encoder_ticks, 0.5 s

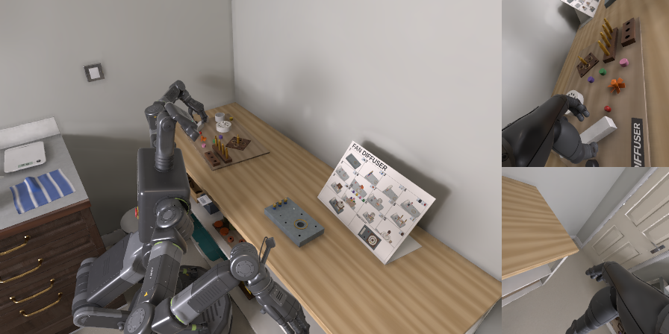R joints 119 111 -72 114 -109 97 -141, 299 -602 184, 0 0 -100, 70 -72 0, 96, tips 15 -12 123, 21 106 124, 4 106 125, -13 107 122, -28 104 102. L joints 91 96 -74 36 123 -92 -96, 279 766 67, 7 10 -99, -80 59 0, 48, tips 15 -15 124, 23 -78 125, 6 -78 126, -10 -40 66, -21 -40 59. Torso joints 163. Base. Camera 90 -1040 1033, 22 78 -59, 96 -28 -1
3403,3316,1226,3342,809,3152,448,96,15,-12,123,21,106,124,4,106,125,-13,107,122,-28,104,102,3089,3136,1209,2463,3444,1006,956,48,15,-15,124,23,-78,125,6,-78,126,-10,-40,66,-21,-40,59,163,0,0,2048

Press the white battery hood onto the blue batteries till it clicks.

3403,3316,1226,3342,809,3152,448,96,15,-12,123,21,106,124,4,106,125,-13,107,122,-28,104,102,3063,3118,1145,2421,3518,1027,905,33,15,-23,124,23,-70,125,6,-67,126,-10,-40,65,-21,-40,58,163,0,0,2048
